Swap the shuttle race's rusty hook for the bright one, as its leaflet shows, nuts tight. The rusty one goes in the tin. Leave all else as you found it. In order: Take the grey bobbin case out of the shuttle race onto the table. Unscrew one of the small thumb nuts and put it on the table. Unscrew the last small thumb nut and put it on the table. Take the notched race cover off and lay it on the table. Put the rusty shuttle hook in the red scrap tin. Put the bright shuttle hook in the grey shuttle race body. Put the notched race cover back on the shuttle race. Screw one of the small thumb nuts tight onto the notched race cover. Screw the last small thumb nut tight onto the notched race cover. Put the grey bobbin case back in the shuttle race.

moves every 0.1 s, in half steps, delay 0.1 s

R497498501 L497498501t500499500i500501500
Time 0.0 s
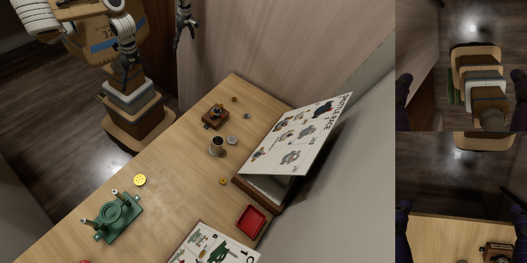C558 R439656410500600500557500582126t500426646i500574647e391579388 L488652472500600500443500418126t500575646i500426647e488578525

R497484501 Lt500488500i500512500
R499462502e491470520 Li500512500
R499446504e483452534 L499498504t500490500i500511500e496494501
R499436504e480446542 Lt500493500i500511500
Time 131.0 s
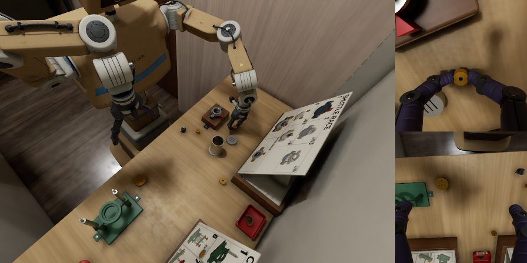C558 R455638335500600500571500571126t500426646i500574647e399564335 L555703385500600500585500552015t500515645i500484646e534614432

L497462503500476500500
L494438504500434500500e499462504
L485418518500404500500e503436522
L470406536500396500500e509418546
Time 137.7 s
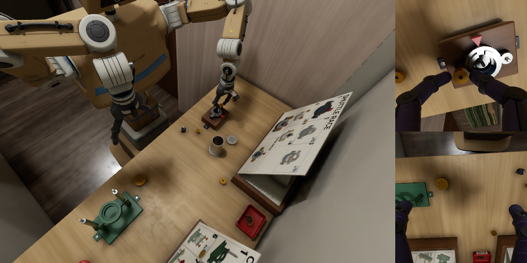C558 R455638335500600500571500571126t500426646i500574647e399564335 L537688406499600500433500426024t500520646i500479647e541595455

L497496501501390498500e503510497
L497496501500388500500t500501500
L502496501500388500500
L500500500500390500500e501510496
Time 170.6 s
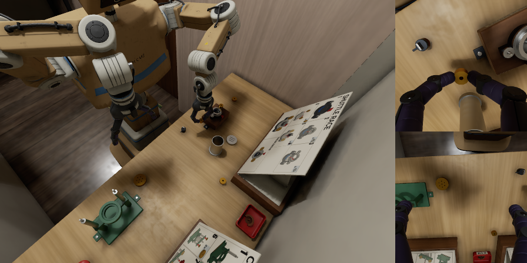C558 R455638335500600500571500571126t500426646i500574647e399564335 L514682381500600500579500561014t500516645i500485646e527594431

L542480541500396500500e523484541
L542494541500396500500e528498540
L539502540500398500500e526504535
L531508533502400501500e520506527
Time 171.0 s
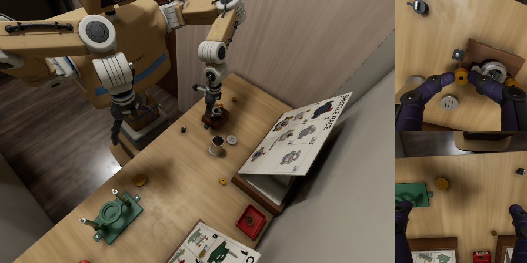C558 R455638335500600500571500571126t500426646i500574647e399564335 L522680388500600499524500597014t500516645i500485646e532592438

L523514523502398501500e517514517
L512514513500422500500e512518507
L504512506500462500500
L499504504500492500500
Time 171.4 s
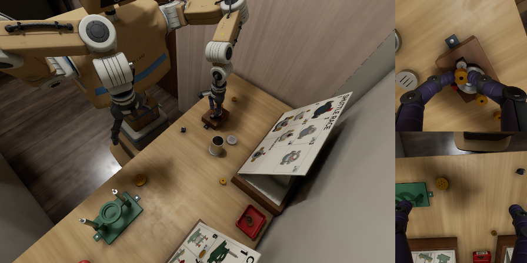C558 R455638335500600500571500571126t500426646i500574647e399564335 L526684393500600500461500592014t500516645i500485646e536595442

L497500501
L497498501
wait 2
L497500501501484498500
L496502499501470498500
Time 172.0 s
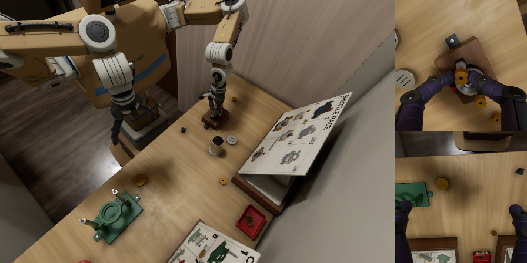C558 R455638335500600500571500571126t500426646i500574647e399564335 L526684393500600500461500592014t500516645i500485646e536595442

L496506499500478500500
L496508501
L497510501
L497510501
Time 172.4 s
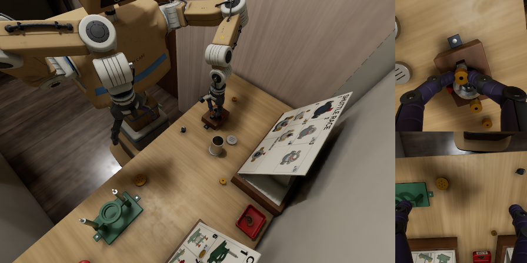C558 R455638335500600500571500571126t500426646i500574647e399564335 L526686392500600500447500585014t500516645i500485646e536597441

hold
L497498501498500499500
hold
hold
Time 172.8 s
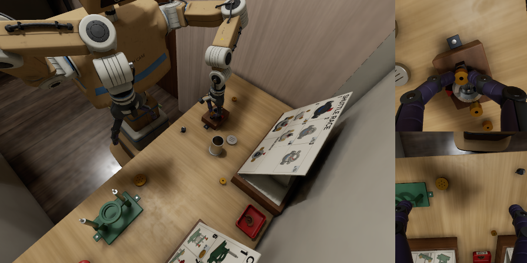C558 R455638335500600500571500571126t500426646i500574647e399564335 L526687392500600500448500585014t500516646i500485646e536598441

L498498499500546500500t500489496i500514495
L498498499500592500500e491486495
L498498499500608500500
L497498501500612500500
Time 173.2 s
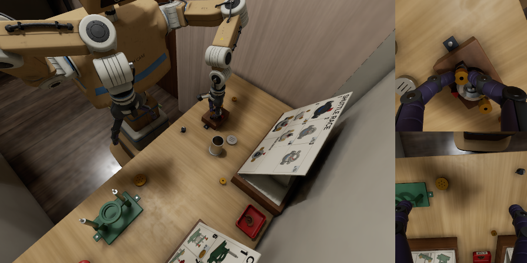C558 R455638335500600500571500571126t500426646i500574647e399564335 L526687392500600500488500599014t500516646i500485646e535595441

L499498502498610499500e491484497
L498498499498610499500
L498498499500610500500
L498498499500610500500
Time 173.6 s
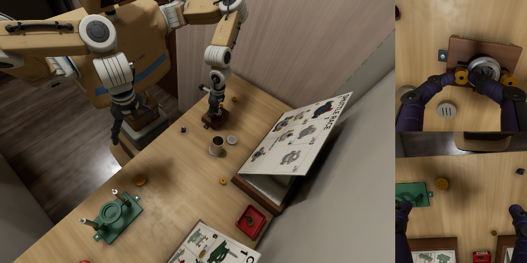C558 R455638335500600500571500571126t500426646i500574647e399564335 L526687392500600500558500582014t500516646i500485646e534592441

L498498499500610500500
L498498499498612499500
L498498499498612499500e495496496
L498498499500612500500e499504496
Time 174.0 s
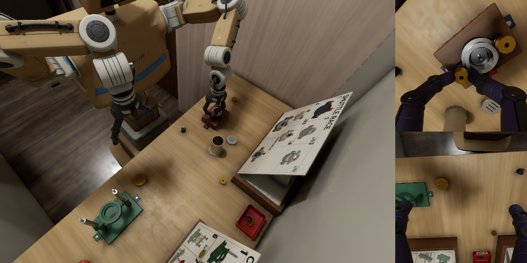C558 R455638335500600500571500571126t500426646i500574647e399564335 L526687393500600500600500502014t500516646i500485646e532589441

L498498499500608500500
L498498499500612500500e499504496
L496498499498612499500
L496498499498610499500e501506496
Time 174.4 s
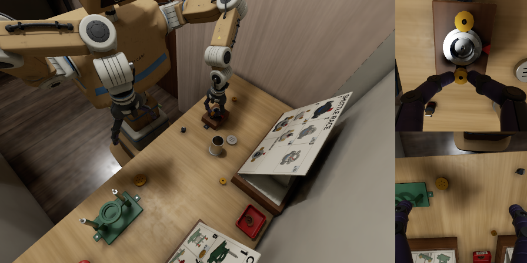C558 R455638335500600500571500571126t500426646i500574647e399564335 L526687393499600500576501435014t500515646i500485646e532590440

L496498499498608499500
L498498499500608500500e499506496
L496498501500612500500
L496498501500612500500e499502496
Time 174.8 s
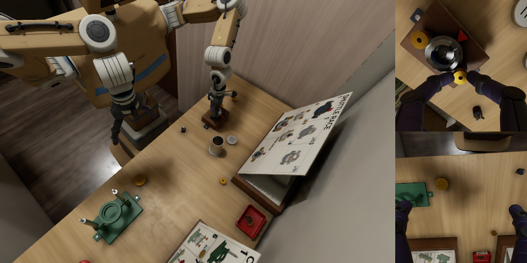C558 R455638335500600500571500571126t500426646i500574647e399564335 L526687392499600501493500400014t500515645i500484646e532590440

L497498501498608499500
L497498501498610499500e501504498
L497498501500610500500
L497498501500610500500e501506496
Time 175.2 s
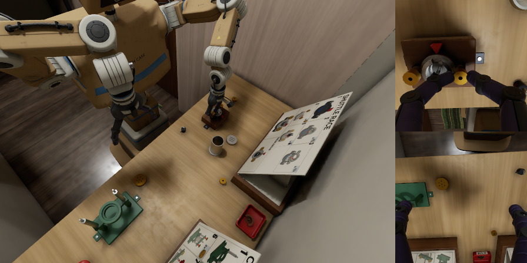C558 R455638335500600500571500571126t500426646i500574647e399564335 L526687392500600500429500430014t500515645i500484646e532589440

L497498501500610500500
L497498501500602500500
L498498499500564500500
hold
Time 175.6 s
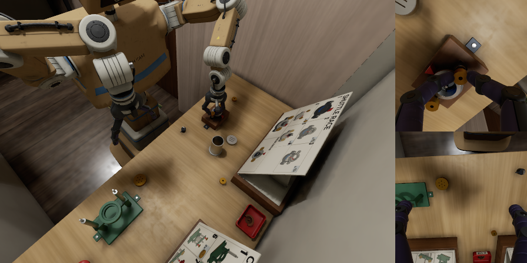C558 R455638335500600500571500571126t500426646i500574647e399564335 L526687392500600501400500509014t500515646i500484646e531588439

L499498502498504499500
hold
hold
Lt500493497i500512496
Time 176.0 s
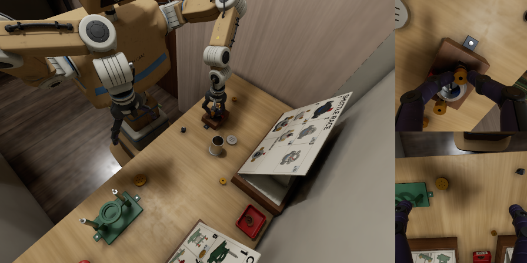C558 R455638335500600500571500571126t500426646i500574647e399564335 L526687392501600500401501514014t500515646i500484646e531588440

Lt500497499i500504499
L500496500t500501500i500499500
Lt500503500i500497500
Lt500504500i500495500
hold
Lt500502500
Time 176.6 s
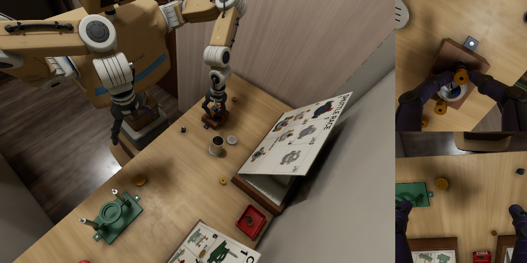C558 R455638335500600500571500571126t500426646i500574647e399564335 L526687392501600500401501513022t500519646i500481647e531588440

hold
L499498504500492500500t500501500
L499498502500454500500t500501500
L497498501500412500500t500501500
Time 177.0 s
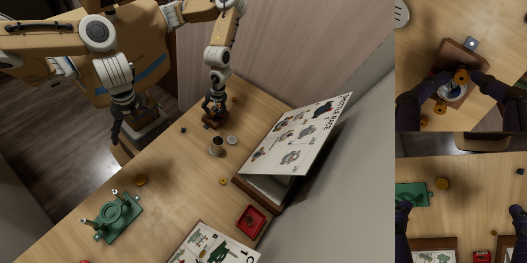C558 R455638335500600500571500571126t500426646i500574647e399564335 L526687392501600500400501507026t500521646i500479647e532589440

L497498501500394500500
L497498501500390500500
L497496501500390500500
L499498502500390500500
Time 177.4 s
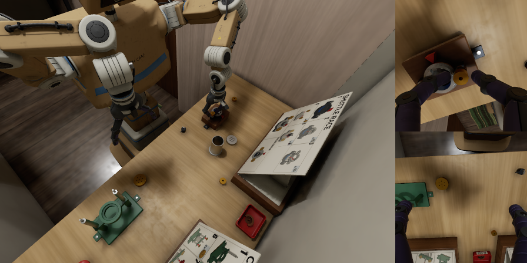C558 R455638335500600500571500571126t500426646i500574647e399564335 L526687392500600500425500434026t500522646i500479647e534593441

L499498502500390500500
L497498501500388500500
L497498501500390500500
L497496501500390500500e503510499
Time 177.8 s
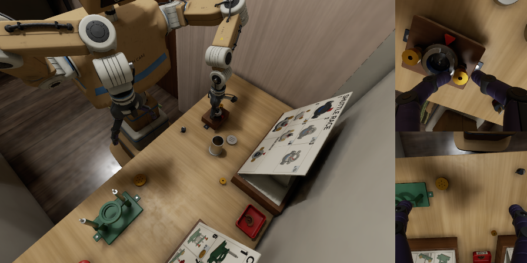C558 R455638335500600500571500571126t500426646i500574647e399564335 L526687392500600500488500401026t500522646i500479647e536596441

L497498501500390500500e499502497
L497498501500390500500
L497498501500390500500e497498497
L499498502500388500500
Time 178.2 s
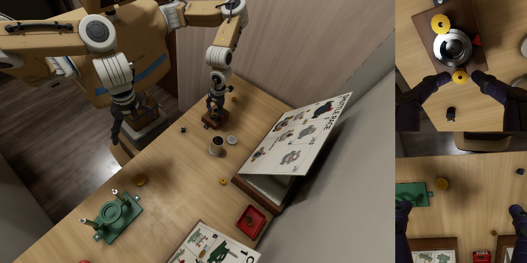C558 R455638335500600500571500571126t500426646i500574647e399564335 L526687392500600500572500431026t500522646i500479647e537598442

L499496502500390500500e497498497
L497496501500392500500e497496497
L497496501500388500500
L497498501500390500500e499504496
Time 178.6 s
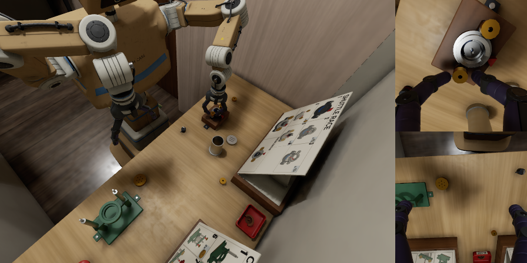C558 R455637335500600500571500571126t500426646i500574647e399564335 L526687392500600500600500507026t500522646i500479647e537598442

L499498504500390500500
L499498504500390500500e498496499
L499498502499388502500
L497496501499388502500e499502497
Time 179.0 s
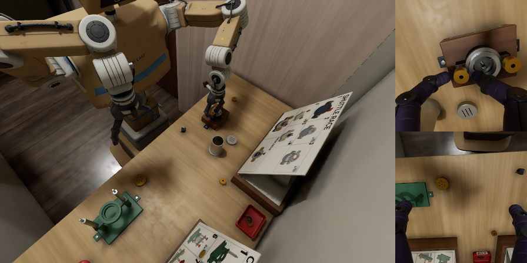C558 R455638335500600500571500571126t500426646i500574647e399564335 L526687392501600500562500579026t500522646i500479647e537598442

L497498501500390500500e496496494
L499498502500390500500
L497498501500390500500e501508496
L499498504500396500500e497498497
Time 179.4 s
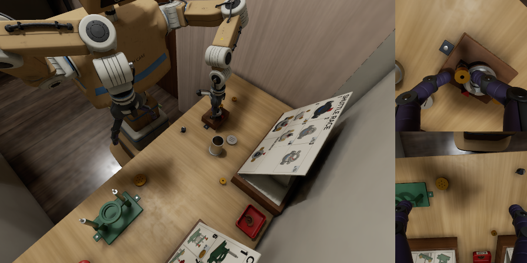C558 R455637335500600500571500571126t500426646i500574647e399564335 L526687392500600500494500600026t500522646i500479647e537598442

L497496501500438500500
L497496501500478500500
hold
L499498502
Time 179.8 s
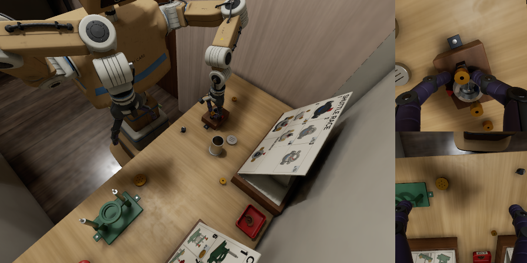C558 R455638335500600500571500571126t500426646i500574647e399564335 L526687392500600500447500585026t500522646i500479647e536597441

Lt500495500i500505500
hold
Lt500495500i500505500
Lt500501500i500505500
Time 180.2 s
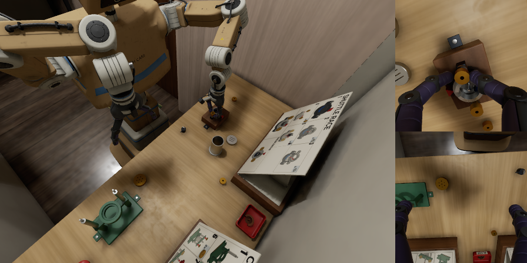C558 R455638335500600500571500571126t500426646i500574647e399564335 L526687392500600500447500585018t500518646i500483647e536598441

Lt500501500i500505500
Lt500497499i500503499
Lt500492498i500507497
Lt500488496i500513494
L497498501500508500500t500487495i500515493
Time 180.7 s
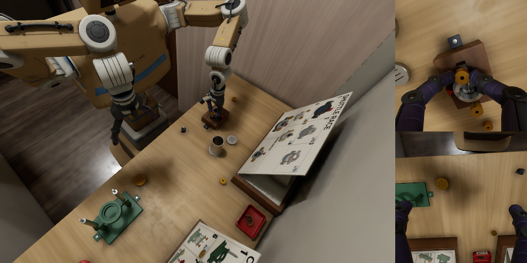C558 R455638335500600500571500571126t500426646i500574647e399564335 L526687392500600500447500585015t500517646i500485646e536598441

L497498501500546500500i500516493
L499496502500588500500e492486497
L499496502500606500500i500515494
L499496502500612500500
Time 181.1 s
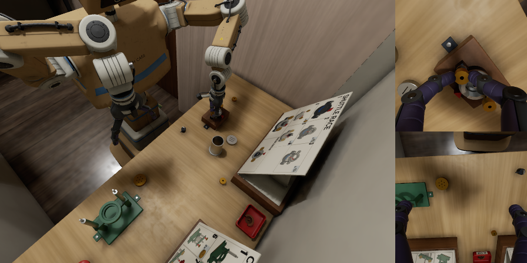C558 R455638335500600500571500571126t500426646i500574647e399564335 L526687392500600500489500599014t500517646i500486646e536596441

L499496502500610500500e491482497
L499496502498608499500
L499496502500608500500
L500496500500612500500e486482493
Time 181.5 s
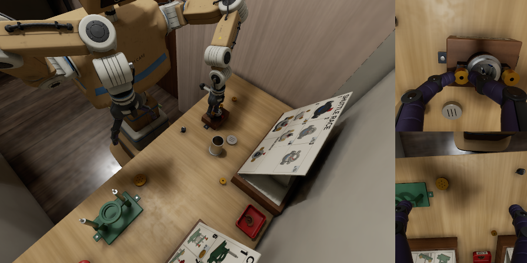C558 R455638335500600500571500571126t500426646i500574647e399564335 L526687392500600500565500576014t500516646i500485646e534592441

L500496500500610500500e491488495
L500496500498610499500
L500498500498610499500e497498497
L498496499500612500500e499504496
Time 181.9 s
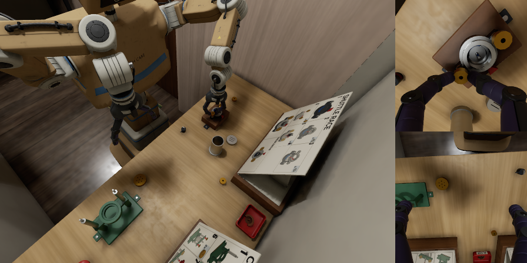C558 R455638335500600500571500571126t500426646i500574647e399564335 L526688393500600500600500503014t500516645i500485647e532590441

L498496499500612500500
L498496499498612499500e499504496
L498496499498612499500
L498496499498610499500e499506496
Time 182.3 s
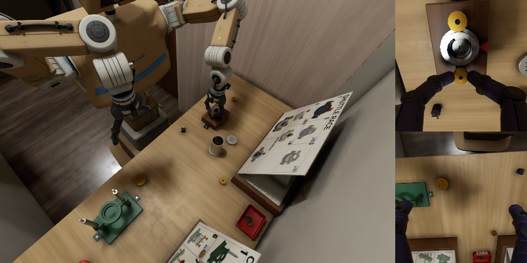C558 R455638335500600500571500571126t500426646i500574647e399564335 L526688393499600500570501428014t500515645i500484647e532590440

L498496499498612499500
L498496499498610499500e499504496
L498496499501612498500
L498496499500610500500t500491497i500517493e499504496
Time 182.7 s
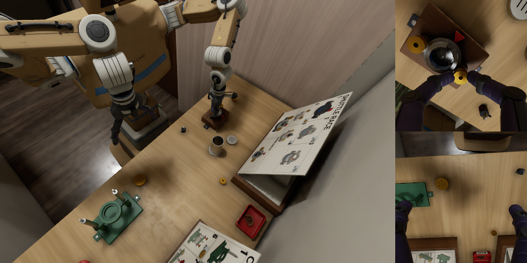C558 R455637335500600500571500571126t500426646i500574647e399564335 L526688392500600501483501401014t500515645i500484647e532589440

L497496501498610499500
L497496501498610499500e504506501
L498496499500610500500
L498496499500610500500e499502497
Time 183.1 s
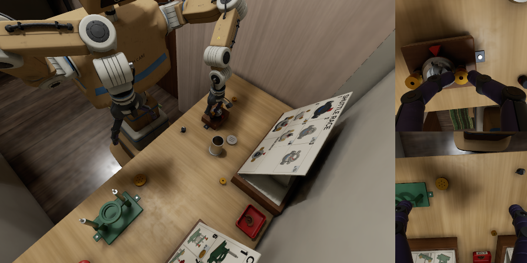C558 R455638335500600500571500571126t500426646i500574647e399564335 L526688392500600501416500445015t500516646i500485647e532590440

L497496501500612500500
L497496501500604500500
L497496501500564500500
hold
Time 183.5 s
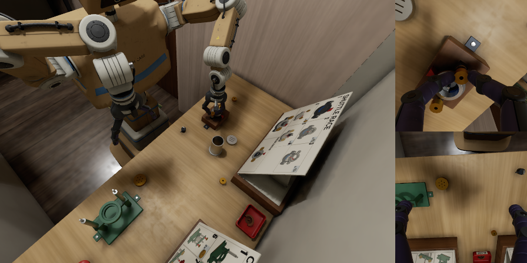C558 R455638335500600500571500571126t500426646i500574647e399564335 L526687392501600501400501509015t500516646i500485647e531588440

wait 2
Lt500495498i500509497
L499496502t500499500i500501500
Lt500502500i500498500
Lt500504500i500496500
Lt500505499i500494499
